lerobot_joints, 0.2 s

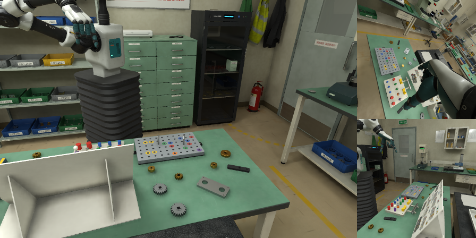R joints 34 118 127 111 -70 34, 352 -374 488, 0 0 -100, 100 1 0, 72, tips 15 -12 123, 15 106 124, 6 43 74, -10 40 66, -22 39 59. Torso joints 352. Base. Camera 1183 -925 624, -51 74 -45, 82 58 3
{"j1.pos": 34.2, "j2.pos": 117.7, "j3.pos": 126.9, "j4.pos": 110.6, "j5.pos": -69.8, "j6.pos": 33.6, "grip.pos": 75, "thumb_x.pos": 15.1, "thumb_y.pos": -12.3, "thumb_z.pos": 123.0, "index_x.pos": 15.3, "index_y.pos": 105.6, "index_z.pos": 123.8, "middle_x.pos": 6.0, "middle_y.pos": 43.4, "middle_z.pos": 74.1, "ring_x.pos": -9.7, "ring_y.pos": 39.9, "ring_z.pos": 66.1, "little_x.pos": -21.6, "little_y.pos": 38.6, "little_z.pos": 59.4, "t1.pos": 351.7, "forward.pos": 0.0, "left.pos": 0.0, "turn_left.pos": 0.0}

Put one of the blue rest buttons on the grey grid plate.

{"j1.pos": 32.8, "j2.pos": 113.8, "j3.pos": 126.9, "j4.pos": 106.7, "j5.pos": -70.7, "j6.pos": 33.0, "grip.pos": 74, "thumb_x.pos": 14.9, "thumb_y.pos": -12.0, "thumb_z.pos": 123.1, "index_x.pos": 15.6, "index_y.pos": 105.6, "index_z.pos": 124.2, "middle_x.pos": 6.0, "middle_y.pos": 43.4, "middle_z.pos": 74.0, "ring_x.pos": -9.8, "ring_y.pos": 39.9, "ring_z.pos": 66.6, "little_x.pos": -21.5, "little_y.pos": 39.4, "little_z.pos": 59.2, "t1.pos": 351.7, "forward.pos": -0.1, "left.pos": -0.1, "turn_left.pos": 0.0}
